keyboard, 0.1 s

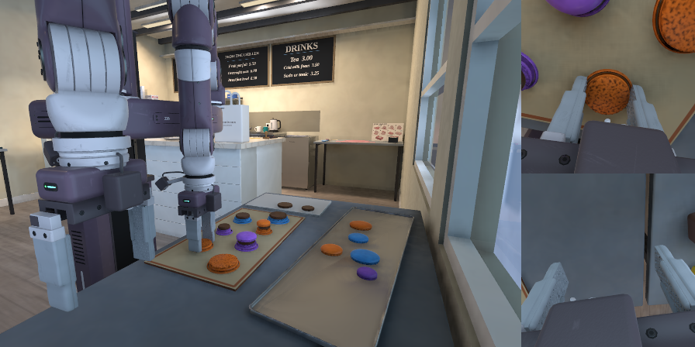R -174 165 289, 1 100 -1, -36 0 -93, 94. L -135 265 587, 0 100 0, -36 0 -93, 44. Base. Camera 285, 0 18 98, 100 0 0

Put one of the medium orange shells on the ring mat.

L> a1 z11
